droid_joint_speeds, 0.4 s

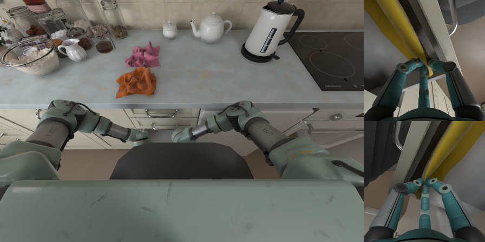R joints 58 4 -125 82 73 -65 118, 330 1 568, 0 0 -100, 100 0 0, 0, tips 0 -8 148, 6 5 149, -4 5 148. L joints 61 30 -130 96 -148 53 -100, 330 193 567, 0 0 -100, -100 0 0, 0, tips 0 10 148, 5 -6 148, -5 -5 147. Torso joints 367. Base. Head 0 60. Camera 92 1 1384, 50 0 -87, 0 -100 0

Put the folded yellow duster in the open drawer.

[0.02, -0.01, -0.03, -0.04, 0.03, 0.05, -0.04, 0.59, 0.000, 0.000, 0.000, 0.000, 0.000, 0.000, 0.000, 0.000, 0.000, 0.01, -0.01, 0.00, -0.04, 0.04, -0.02, -0.03, 0.63, 0.000, 0.000, 0.000, 0.000, 0.000, 0.000, 0.000, 0.000, 0.000, -0.003, 0.000, 0.000, 0.000, 0.00, 0.00]
